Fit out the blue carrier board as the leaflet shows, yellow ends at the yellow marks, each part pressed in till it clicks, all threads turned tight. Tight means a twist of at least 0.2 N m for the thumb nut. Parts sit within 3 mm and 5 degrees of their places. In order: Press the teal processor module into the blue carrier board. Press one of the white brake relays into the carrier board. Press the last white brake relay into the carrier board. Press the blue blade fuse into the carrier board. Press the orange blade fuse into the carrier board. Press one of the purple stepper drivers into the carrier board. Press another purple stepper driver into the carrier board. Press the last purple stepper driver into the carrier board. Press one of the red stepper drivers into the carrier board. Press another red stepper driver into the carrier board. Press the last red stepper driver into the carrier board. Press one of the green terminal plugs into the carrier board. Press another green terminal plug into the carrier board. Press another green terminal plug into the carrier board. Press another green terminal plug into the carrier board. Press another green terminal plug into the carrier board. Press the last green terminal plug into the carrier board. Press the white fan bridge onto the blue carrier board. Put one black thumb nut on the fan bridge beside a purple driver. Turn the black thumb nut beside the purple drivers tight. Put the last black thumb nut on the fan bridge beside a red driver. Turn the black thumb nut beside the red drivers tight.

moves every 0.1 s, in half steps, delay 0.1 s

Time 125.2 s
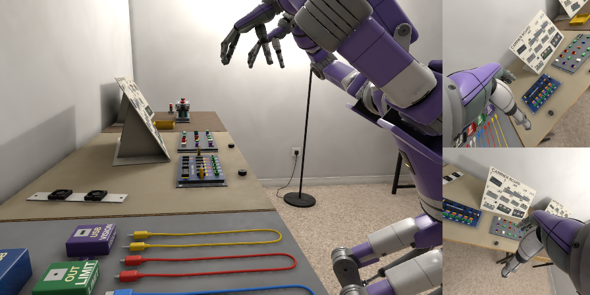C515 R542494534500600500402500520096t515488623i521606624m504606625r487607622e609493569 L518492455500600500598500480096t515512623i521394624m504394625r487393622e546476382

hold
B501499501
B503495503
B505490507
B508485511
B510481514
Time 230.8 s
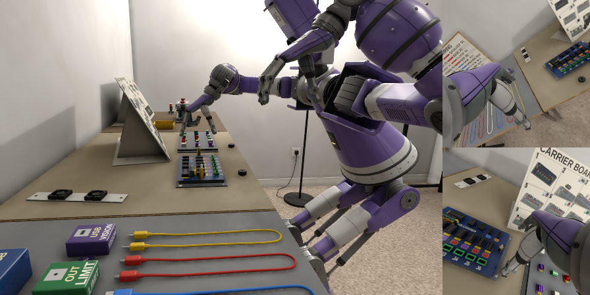C515 R480553503507598482401506492071t515488623i515605624m506544574r490540566e514515588 L537513406500600500599500512096t515512623i521394624m504394625r487393622e609514380

R502500470502500502500t500515501i500490501
R501500444508498504500t500516501i500488501
R500500422510498505500t500513500i500491499
R501500406510498505500t500513500i500491499
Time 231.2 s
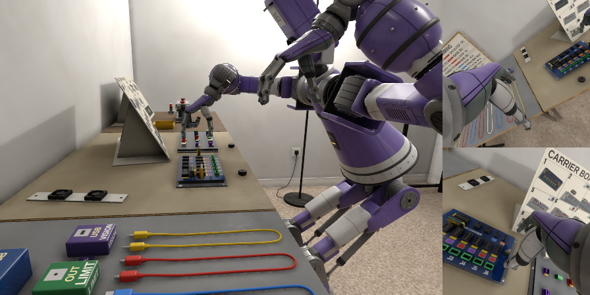C515 R480553494506599486400505491050t515503624i515593626m506544574r490540566e511514581 L537513406500600500599500512096t515512623i521394624m504394625r487393622e609514380

R502500396512498505500t500514500i500489500
R502500394514498505500t500512500i500487500
R502502394512496507500t500504500i500488500
R501512400510496507500t500502500i500495500
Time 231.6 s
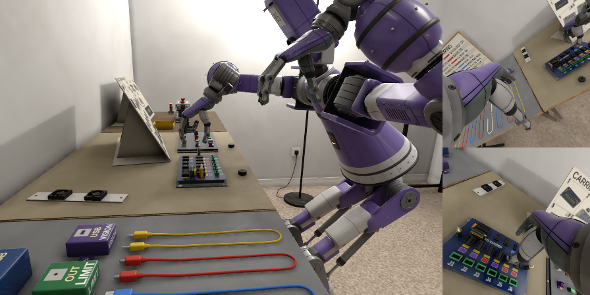C515 R480553470503600496401502490027t515518624i515577625m506544574r490540566e506511551 L537513406500600500599500512096t515512623i521394624m504394625r487393622e609514380

R501522408508498506500t500501500i500496500
R499534434t500502500
R500540460502500502500t500501500i500497500
R499534484t500507499i500491499m500500498r500500498
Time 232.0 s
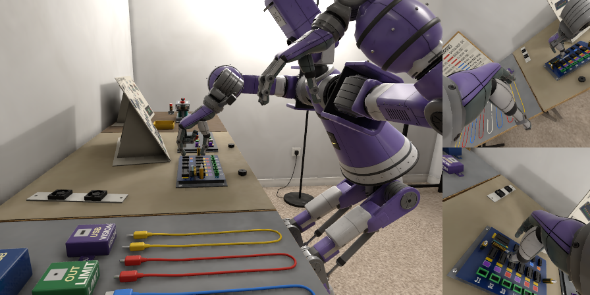C515 R480559456500600500401500489025t515519624i516574625m506544574r490540566e508511536 L537513406500600500599500512096t515512623i521394624m504394625r487393622e609514380

R500524494t500502500i500498500m501500500r500500499
R500512498t500508499i500493499m500500499r500500499
R500504500t499498500i499504500m500500502r500500501
Rt500497500m500500501
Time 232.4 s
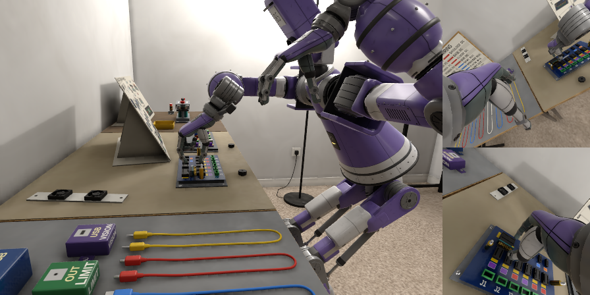C515 R480563455500600500401500489017t515524624i516569625m506543573r490540565e508514533 L537513406500600500599500512096t515512623i521394624m504394625r487393622e609514380

Rt500499501i500501501
Rt500504500i500495500
Rt500502500i500499500
Rt500504499i500496499
